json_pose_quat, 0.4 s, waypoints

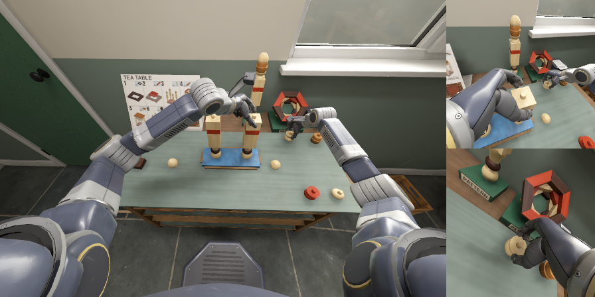R 678 -344 64, 0 0 -100, 100 1 0, 42, tips 14 17 124, 23 74 125, 6 74 125, -10 43 56, -22 42 51. L 543 -96 279, -1 -65 -76, -100 1 1, 64, tips 15 -7 124, 24 -86 125, 7 -86 125, -10 -41 64, -22 -40 58. Base. Camera 111 1 636, 62 2 -78, 3 -100 0
{"right": {"position": [0.678, -0.344, 0.064], "rotation": [0.002, 0.705, 0.709, -0.001], "gripper": 0.042, "thumb": [0.014, 0.017, 0.124], "index": [0.023, 0.074, 0.125], "middle": [0.006, 0.074, 0.125], "ring": [-0.010, 0.043, 0.056], "little": [-0.022, 0.042, 0.051]}, "left": {"position": [0.543, -0.096, 0.279], "rotation": [0.249, 0.662, -0.665, 0.238], "gripper": 0.064, "thumb": [0.015, -0.007, 0.124], "index": [0.024, -0.086, 0.125], "middle": [0.007, -0.086, 0.125], "ring": [-0.010, -0.041, 0.064], "little": [-0.022, -0.040, 0.058]}, "base": [0.000, 0.000, 0.000]}

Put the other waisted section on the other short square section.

{"right": {"position": [0.655, -0.338, 0.149], "rotation": [0.001, 0.691, 0.723, 0.000], "gripper": 0.027, "thumb": [0.016, 0.043, 0.118], "index": [0.022, 0.061, 0.123], "middle": [0.005, 0.062, 0.122], "ring": [-0.011, 0.043, 0.056], "little": [-0.021, 0.041, 0.051]}, "left": {"position": [0.552, -0.044, 0.330], "rotation": [0.235, 0.668, -0.669, 0.223], "gripper": 0.065, "ring": [-0.010, -0.040, 0.065], "little": [-0.021, -0.040, 0.058]}}
